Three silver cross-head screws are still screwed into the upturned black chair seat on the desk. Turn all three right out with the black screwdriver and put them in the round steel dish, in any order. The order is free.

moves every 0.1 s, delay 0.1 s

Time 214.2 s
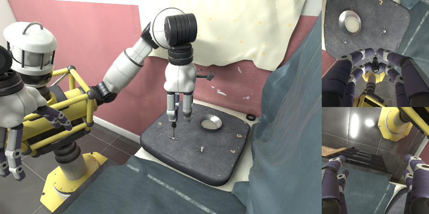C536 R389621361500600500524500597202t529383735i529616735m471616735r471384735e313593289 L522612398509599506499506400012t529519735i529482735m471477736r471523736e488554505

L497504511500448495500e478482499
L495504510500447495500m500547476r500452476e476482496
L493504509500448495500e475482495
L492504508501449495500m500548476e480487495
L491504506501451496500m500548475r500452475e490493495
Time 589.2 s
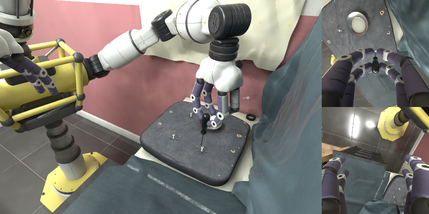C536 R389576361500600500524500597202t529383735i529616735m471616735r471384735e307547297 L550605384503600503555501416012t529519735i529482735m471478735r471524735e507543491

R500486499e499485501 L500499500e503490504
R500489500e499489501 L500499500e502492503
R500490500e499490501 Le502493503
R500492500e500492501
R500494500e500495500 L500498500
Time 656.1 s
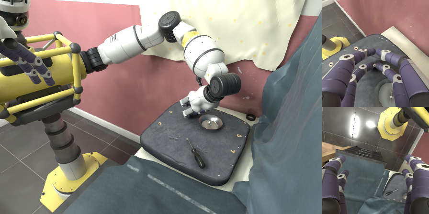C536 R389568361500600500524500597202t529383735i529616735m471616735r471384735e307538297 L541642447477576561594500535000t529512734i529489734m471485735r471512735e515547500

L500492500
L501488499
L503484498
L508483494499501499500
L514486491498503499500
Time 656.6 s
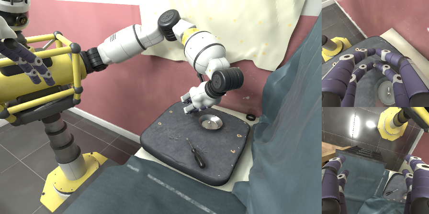C536 R389568361500600500524500597202t529383735i529616735m471616735r471384735e307538297 L543634446478577560594500535000t529512734i529489734m471485735r471512735e514545500

L521490488498503499500
L527496485497504499500e497501482
L529500484496504498500
L528501484496504497500
L524505487495504497500t500498499
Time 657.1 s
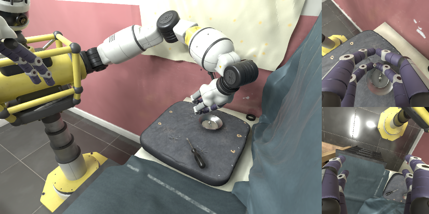C536 R389568361500600500524500597202t529383735i529616735m471616735r471384735e307538297 L555632439481580556595501530000t529512734i529489734m471485735r471512735e513545493

L518510490495504497500
L511513494496503497500
L505514498497502497500
L502513500497501498500
L500510501
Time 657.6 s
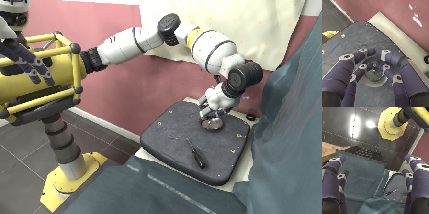C536 R389568361500600500524500597202t529383735i529616735m471616735r471384735e307538297 L563638435486584552597500525000t529512734i529489734m471485735r471512735e514549491

L500507500t500499499
L500504500
L500502500
hold
hold
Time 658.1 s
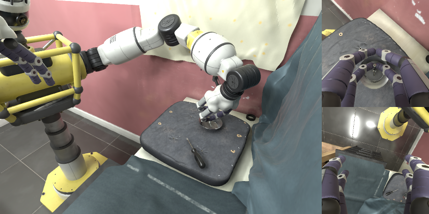C536 R389568361500600500524500597202t529383735i529616735m471616735r471384735e307538297 L563640435487585551597500525000t529513734i529490734m471485735r471512735e515549493

Li500502499
Lt500501500i500498500m500502499r500499499
Lt500508500i500491500m500496499r500507499
Lt500511501i500487501m500491500r500512500
Lt500510501i500488501m500491500r500512500
hold
Li500497500r500503500
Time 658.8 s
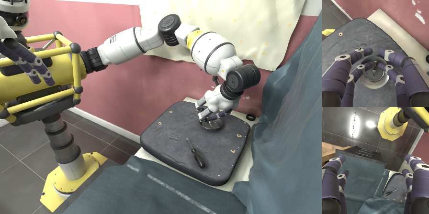C536 R389568361500600500524500597202t529383735i529616735m471616735r471384735e307538297 L563640435487585551597500525022t529524735i529477735m471476735r471523735e515549493

hold
hold
hold
hold
hold
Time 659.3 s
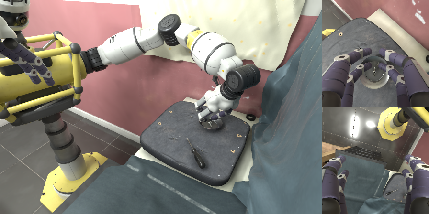C536 R389568361500600500524500597202t529383735i529616735m471616735r471384735e307538297 L563640435487585551597500525024t529525735i529475735m471475735r471524734e515549493

hold
hold
L500498500t500504500i500496500m500496500r500504500
L500495500t500516500i500484500m500484500r500516500
L500490500t500518500i500481500m500482500r500519500
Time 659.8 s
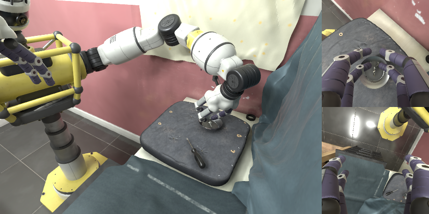C536 R390568361500600500524500597202t529383735i529616735m471616735r471384735e307538297 L563639435487585551597500525035t529531735i529470735m471470735r471529734e515549493

L499486500r500516500
L498482500r500510500
L496478499r500503500
L491475497500502500500e493485500
L485474495500503500500r500499500
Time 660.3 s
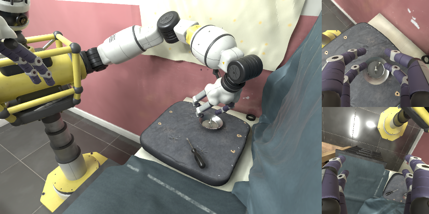C536 R390568361500600500524500597202t529383735i529616735m471616735r471384735e307538297 L561630434487586550597500525062t529544735i529456735m471457735r471545735e514546494

L479473493501504500500
L475473492501505500500r500499500
L471474491500506501500
L469474490500506501500
L468473490501506501500
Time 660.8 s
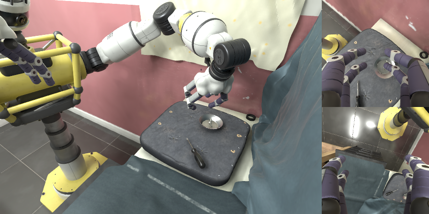C536 R389568361500600500524500597202t529383735i529616735m471616735r471384735e307539297 L549616430493586551599499515063t529544735i529456735m471456735r471545734e509536496

L468473490501505501500e488481497
L469475490500505502500e486479496
L472476491500505502500e486480495
L475480492500504502500e487483495
L480483493501503501500e489486495
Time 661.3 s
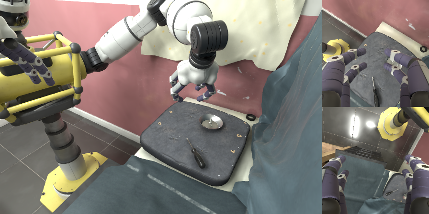C536 R390568361500600500524500597202t529383735i529616735m471616735r471384735e307538297 L533602425499586552600499504063t529544735i529456735m471456735r471544734e502525495

L487489496501502501500e493492496
L493494497500501501500e496495498
L497498499
hold
hold
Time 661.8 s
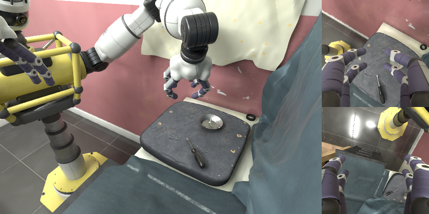C536 R390568361500600500524500597202t529383735i529616735m471616735r471384735e307538297 L527598424501585552600499501063t529544735i529456735m471456735r471544734e498520494

hold
hold
hold
hold
hold
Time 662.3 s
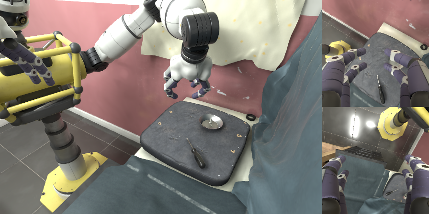C536 R389568361500600500524500597202t529383735i529616735m471616735r471384735e307538297 L527598423500585552600499501063t529544735i529456735m471456735r471544734e498521494

hold
hold
hold
hold
hold
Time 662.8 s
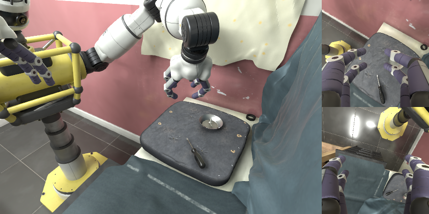C536 R389568361500600500524500597202t529383735i529616735m471616735r471384735e307538297 L527598423500585552600499501063t529544735i529456735m471456735r471544734e498521494

done
